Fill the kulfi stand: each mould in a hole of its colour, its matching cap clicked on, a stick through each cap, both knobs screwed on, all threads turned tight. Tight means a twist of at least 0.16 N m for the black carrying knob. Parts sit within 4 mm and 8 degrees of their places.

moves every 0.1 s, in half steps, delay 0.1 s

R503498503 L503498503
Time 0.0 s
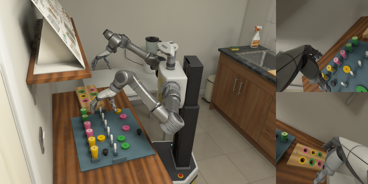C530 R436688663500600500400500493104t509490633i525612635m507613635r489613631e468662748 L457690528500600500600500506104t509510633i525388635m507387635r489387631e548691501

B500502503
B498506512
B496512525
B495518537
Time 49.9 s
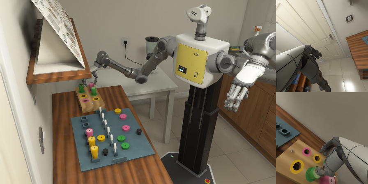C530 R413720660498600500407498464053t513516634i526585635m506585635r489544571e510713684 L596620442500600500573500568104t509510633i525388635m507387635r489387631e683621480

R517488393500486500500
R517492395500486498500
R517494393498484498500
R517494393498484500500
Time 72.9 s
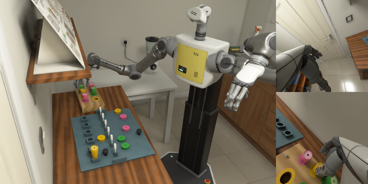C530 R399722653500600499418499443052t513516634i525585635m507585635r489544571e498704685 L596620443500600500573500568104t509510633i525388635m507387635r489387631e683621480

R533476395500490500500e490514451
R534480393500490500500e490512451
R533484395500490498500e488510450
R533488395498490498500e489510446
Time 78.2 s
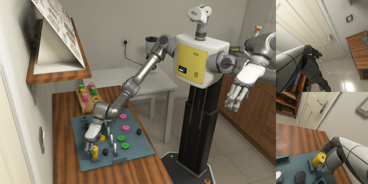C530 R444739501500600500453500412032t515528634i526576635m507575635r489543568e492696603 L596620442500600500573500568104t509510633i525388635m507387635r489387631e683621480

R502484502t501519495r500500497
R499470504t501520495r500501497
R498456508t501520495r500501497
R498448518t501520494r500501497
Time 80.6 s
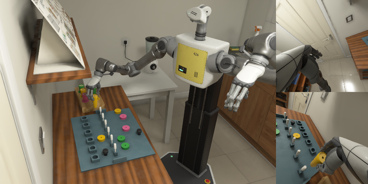C530 R429716607500600499441499419032t515527634i526576635m507575635r489547560e494700687 L596620442500600500573500568104t509510633i525388635m507387635r489387631e683621480

R486502612500506498500t502520494
R486504612t502520495
R486508612502504500500t502519495
R487512608502504500500t502519494e537488545
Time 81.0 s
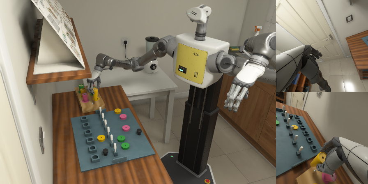C530 R426717631500600499439500421031t515528634i526576635m506575635r489547560e502696703 L596620442500600500573500568104t509510633i525388635m507387635r489387631e683621480

R486518599500504500500t502520494
R489524586500504500500t501520495
R494526556502504500500t501519495
R498522528t501519495
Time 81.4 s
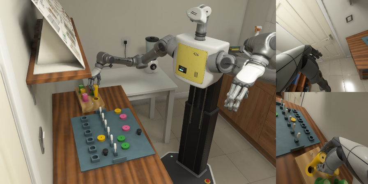C530 R423721650500600499436499423032t515527634i526576635m506575635r489547560e510694712 L596620442500600500573500568104t509510633i525388635m507387635r489387631e683621480

R499512512t501520495
Rt501520495
Rt501520495
Rt501520494
Rt501520494
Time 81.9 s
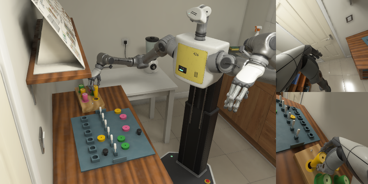C530 R423724653500600500436500423032t515527634i526576635m506575635r489547560e512694712 L596620442500600500573500568104t509510633i525388635m507387635r489387631e683621480

R502498500t501520494
R502498498t501520494
Rt501519494
R504498499t501519494
Rt501519495
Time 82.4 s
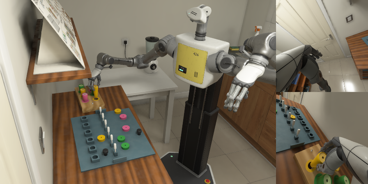C530 R423724652500600500436500423032t515528634i526576635m506575635r489547560e512694712 L596620442500600500573500568104t509510633i525388635m507387635r489387631e683621480

Rt501520495
Rt501520495
R502502502t501520495
R502512502498500500500t501520495
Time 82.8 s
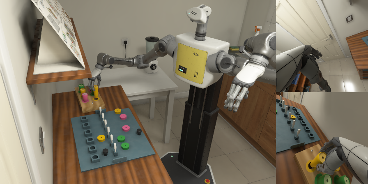C530 R423724652500600500436500423032t515528634i526576635m506575635r489547560e512694712 L596620442500600500573500568104t509510633i525388635m507387635r489387631e683621480

R502520502498500502500t501520495
R502526502t501520494i498488497
R502530502t501520494
R502536500t501520494
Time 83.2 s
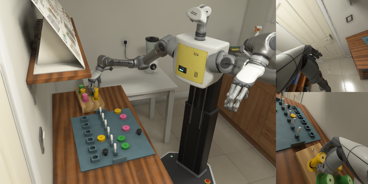C530 R423729653500600499436499423032t515528634i526576635m506575635r489547560e514696712 L596620442500600500573500568104t509510633i525388635m507387635r489387631e683621480

R502536500t501520494
R502530502t501520495m501492498
R502520502t501520495
Rt501520494
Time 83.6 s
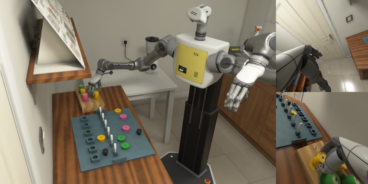C530 R423736653500600499436499423032t515528634i526576635m507575635r489547560e516699710 L596620442500600500573500568104t509510633i525388635m507387635r489387631e683621480

R504500501t501520494
Rt501520494
Rt501519494
Rt500510498i499494499m500495499
R502498500t500500501i500500501m500499500
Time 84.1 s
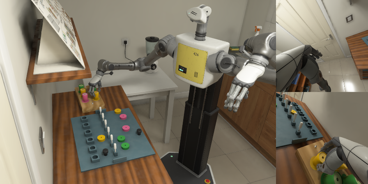C530 R423737653499600499436499423032t515528634i526576635m507575635r489547560e516699710 L596620442500600500573500568104t509510633i525388635m507387635r489387631e683621480

R502496502t500499500i500501500m500501500
hold
Rt500500499i500501499m500501499
Ri500501500m500501500
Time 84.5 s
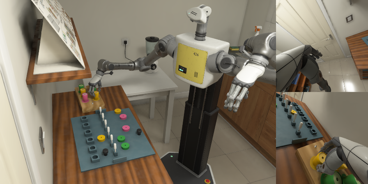C530 R423737653499600499436499423036t514525634i526577635m507577635r489547560e516699710 L596620442500600500573500568104t509510633i525388635m507387635r489387631e683621480

Rt499496500i500505500m500505500
Rt498490500i499509500m500509500r500498505
R502490500t499492500i499507500m500507500r500497507
R502478500t499495500i499503500r500498508
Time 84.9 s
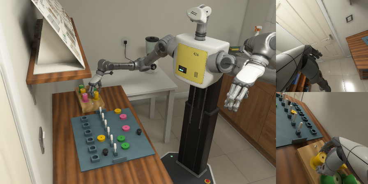C530 R423736653499600499436499423049t513519634i526584635m507584635r489545563e516699710 L596620442500600500573500568104t509510633i525388635m507387635r489387631e683621480

R502466500r500499506
R506454499t499496500i500503500m499503500
R521458488500498500500m499504500r500500502e497494505
R545474471500494500500r500500501e512506501
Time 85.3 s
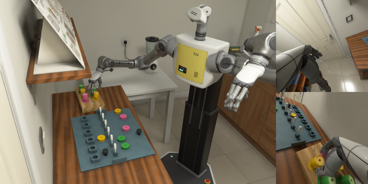C530 R425728651499600499436499423057t513514634i525588635m507588635r489544570e515697712 L596620442500600500573500568104t509510633i525388635m507387635r489387631e683621480

R569494456500490500500e527516500
R584512445500490498500i500501500e536522496
R589524442500490498500e541528491
R591530442500488498500e544530487
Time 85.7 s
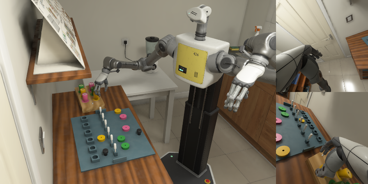C530 R441730640499600500442500419060t512513634i525589635m506589635r489544571e523701711 L596620442500600500573500568104t509510633i525388635m507387635r489387631e683621480

R588538444498488498500
R584544443498488500500
R579548450500490500500
R571552456500492498500
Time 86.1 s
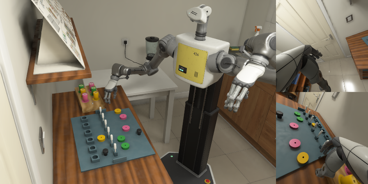C530 R458738629499600500448500414060t512513634i525589635m506589635r489544571e531706709 L596620442500600500573500568104t509510633i525388635m507387635r489387631e683621480

R552546468500494498500
R529536482498496500500
R511524494
R504510501500498500500
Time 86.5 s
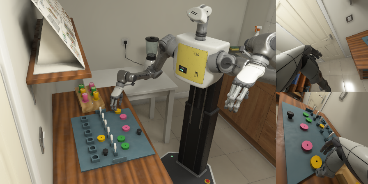C530 R467747623500600500451500413060t512513634i525589635m506589635r489544571e539711705 L596620442500600500573500568104t509510633i525388635m507387635r489387631e683621480

hold
hold
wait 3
R499500504
hold
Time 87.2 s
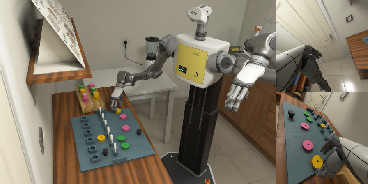C530 R467747623500600500452500412060t512513634i525589635m506589635r489544571e539711705 L596620442500600500573500568104t509510633i525388635m507387635r489387631e683621480

hold
hold
R500512502
R500526500t500502500i500498500m500499500
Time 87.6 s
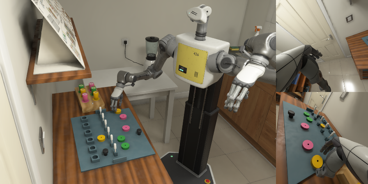C530 R467748623500600500452500412060t512513634i525589635m506589635r489544571e539711705 L596620442500600500573500568104t509510633i525388635m507387635r489387631e683621480

R500532500t501506500i500495500m500495500e511512488
R500528502t501509500i500491500m500492500e511512488
R502516502t502510500i500490500m500490500
R502506502t500503500i500498500m500499500
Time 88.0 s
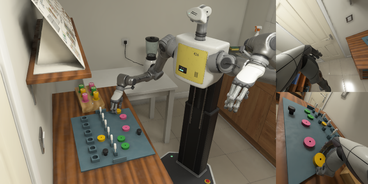C530 R467754623500600500452500412045t514520634i526581635m506581635r489544571e541713703 L596620442500600500573500568104t509510633i525388635m507387635r489387631e683621480

Rt501516497i499493499m500494498r500500498
Rt503531492i498485497m500487496r500500497
Rt504540486i498480495m500482494r500500497
Rt503538487i498479495r500500497
Rt504540486i498476494m500480494r500500497
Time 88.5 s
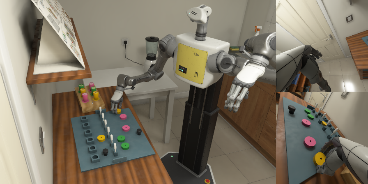C530 R467754623500600500452500412041t514523634i525581635m506580634r489544568e541713703 L596620442500600500573500568104t509510633i525388635m507387635r489387631e683621480

R500496502t504539486r500500497
R500486502t503537487i498478495m499481494r500500497
R497474503t503533489i497481496m499484495r500501497
R483454513498504500500t502525493i498486497m500489497r500501497
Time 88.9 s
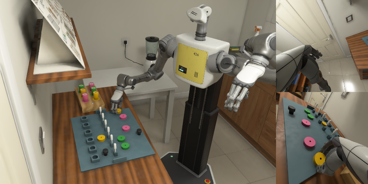C530 R467753623500600500452500412040t514523634i527580635m507579635r489544565e541713703 L596620442500600500573500568104t509510633i525388635m507387635r489387631e683621480

R465436521498508500500t501519496i498489498m500492498r500501497
R446432533500512500500t501518496m500493498
R430436540500514500500t501517496i498490498r500501499
R420442546500514500500t501517496r499502499e443476508
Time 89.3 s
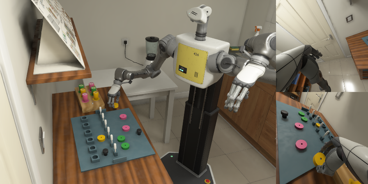C530 R460741627500600500447500415042t514522634i526580635m506579635r489545561e534709706 L596620442500600500573500568104t509510633i525388635m507387635r489387631e683621480

R417448549500516500500t501521496i499488498m500491498
R416454549500518500500t502528493i498485497m500488497
R413458551502518500500t503533490i498482496m500485495
R411462550502518500500t503534489i498481496m500484495
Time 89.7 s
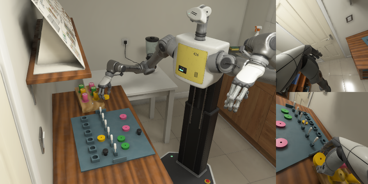C530 R442730637501600499437500422041t514522634i526580635m506579635r489547560e522704708 L596620442500600500573500568104t509510633i525388635m507387635r489387631e683621480

R413466551500518500500t503533490m500485495
R411470552500518502500t502532490i498482496
R408474554502518502500t502531491m500486496e450480485
R408480554502518502500t502529492i497484496m500487496
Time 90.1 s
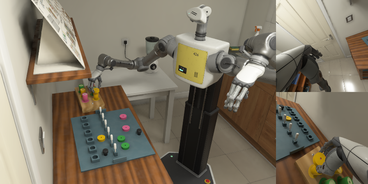C530 R419722649501600499426500432040t514523634i527580636m506579635r488547560e508697707 L596620442500600500573500568104t509510633i525388635m507387635r489387631e683621480

R411488552502518502500t502526493i497485497m500488497
R418500548502518502500t501525493m500489497
R432512540502516502500t501524494i498486497
R457520527502510502500t501524494m500490497
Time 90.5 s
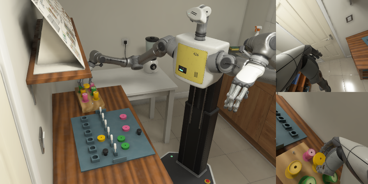C530 R403720658501600499419500441041t514523634i526580636m506579635r488547560e500693704 L596620442500600500573500568104t509510633i525388635m507387635r489387631e683621480

R481520514t501523494
R495514505502502502500t501524494
Rt501521495i498488497m500491497
Rt501520496i498488498
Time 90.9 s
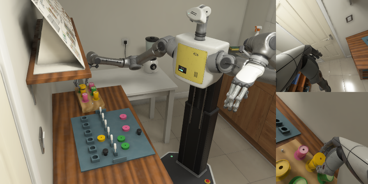C530 R396724662501600500416500445041t514523634i526580636m506579635r488547560e497692702 L595620442500600500573500568104t509510633i525388635m507387635r489387631e683621480

Rt501523494i498487497m500490497
Rt502528492i498485497m500488496
Rt502530491i498484496m500487496
Rt502532490i498483496m500486496
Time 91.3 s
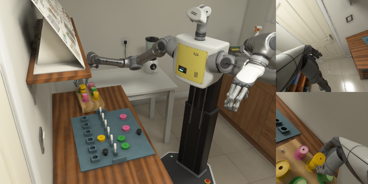C530 R396724662500600500416500445041t514522634i525580635m506579635r488547560e497693702 L596620442500600500573500568104t509510633i525388635m507387635r489387631e683621480

R504498499t502532490
Rt502532491i498482496
Rt502531491
Rt501527493i498485497m500488497
Rt500519496i499489498m500492498
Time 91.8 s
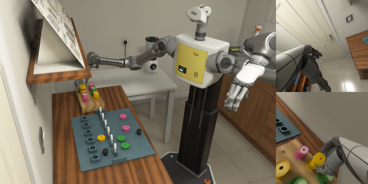C530 R396724662500600500416500445041t514523634i526580635m506579635r488547560e498693702 L596620442500600500573500568104t509510633i525388635m507387635r489387631e683621480

R502502502t500518496m500493498
R501510504500500502500t500518496i499490498
R501520504t500518496
R502526502502500502500t500522494i498488497m500491497
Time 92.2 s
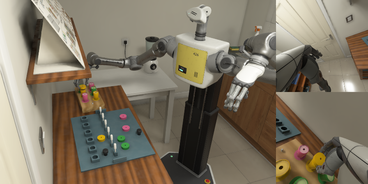C530 R396726662499600500416500445041t514522634i526580635m506579635r488547560e498694702 L596620442500600500573500568104t509510633i525388635m507387635r489387631e683621480

R502528502t501527493i498485497m500488497
R502528502t502532490i498483496m500486495
R502528500t502534489i498482496m500485495
R502526500t502534489i497481496m500485495
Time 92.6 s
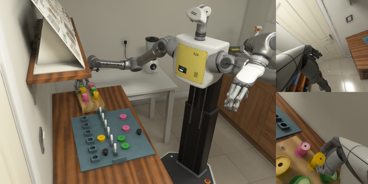C530 R396732663499600501416499445041t514523634i526580635m506579635r488547560e499695701 L596620442500600500573500568104t509510633i525388635m507387635r489387631e683621480

R504528501t502534490i497481496
Rt503534489m500484495
R502520502t503534489i498482496
R502512502t503533490m500485496
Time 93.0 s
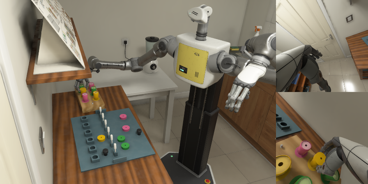C530 R396733662497600501416498445040t514523634i526580635m506578634r488547560e499696700 L597620442500600500573500568104t509510633i525388635m507387635r489387631e683621480

R503496503t503532490m500486496
R503476503t503531491i498483497
R502464502t503530491i498484497m500487496
R503462503t502523495i498488498m500490498
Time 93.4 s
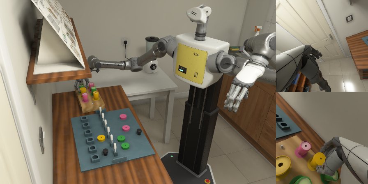C530 R396731662499600501416499445040t514523634i526580635m506578635r488547560e499695701 L595620442500600500573500568104t509510633i525388635m507387635r489387631e683621480

R504474501t502519496i498489498m500492498
R502486500t502518496i498490498
Rt502521495i498489498m500491497
Rt502524495i498487498m500489497
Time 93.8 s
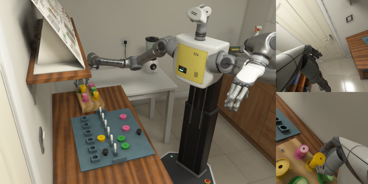C530 R396726662499600501416499445041t514522634i526580636m506579635r488547560e498693702 L596620442500600500573500568104t509510633i525388635m507387635r489387631e683621480

Rt503530492i498484497m500487496
Rt503531491i498483496m500486495
Rt503530491
R504500501t503529492i498484496m500487496
